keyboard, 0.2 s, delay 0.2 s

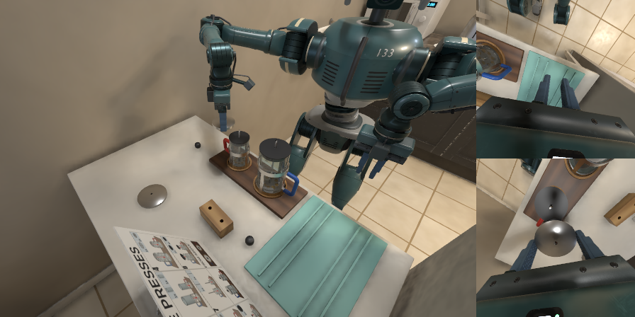R -51 405 619, -1 100 1, 6 1 -100, 76. L 344 423 401, 0 100 1, 81 0 -59, 22. Base. Camera 1424, 0 68 73, 100 0 0

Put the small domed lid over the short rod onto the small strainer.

R> x5
